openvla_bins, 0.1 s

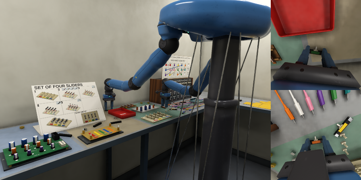R 276 147 1606, -3 99 14, 52 14 -84, 42. L -227 158 1455, -3 99 16, -90 5 -42, 42. Base. Camera 408, 2 -99 -15

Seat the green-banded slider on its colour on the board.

128 123 127 128 128 128 210 128 127 128 128 128 128 212 128 128 128
